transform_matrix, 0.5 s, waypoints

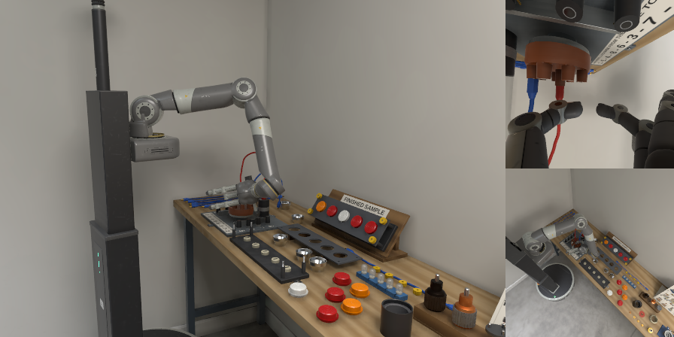R 385 -124 124, 0 95 -33, -100 0 -1, 21, tips 0 -23 158, 30 123 158, 0 21 160, -30 124 157. Base. Camera -526 -1517 558, 58 80 -18, 81 -59 1
matrix: 0.012 -1.000 0.001 0.385 -0.327 -0.003 0.945 -0.124 -0.945 -0.011 -0.327 0.124; gripper: 0.021; thumb: 0.000 -0.023 0.158; index: 0.030 0.123 0.158; middle: 0.000 0.021 0.160; ring: -0.030 0.124 0.157
base: 0.000 0.000 0.000

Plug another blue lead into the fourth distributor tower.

matrix: 0.038 -0.997 0.061 0.315 -0.405 0.040 0.913 -0.009 -0.914 -0.059 -0.402 0.109; index: 0.030 0.126 0.156; middle: 0.000 0.020 0.160; ring: -0.030 0.124 0.158
base: 0.000 0.000 -0.001
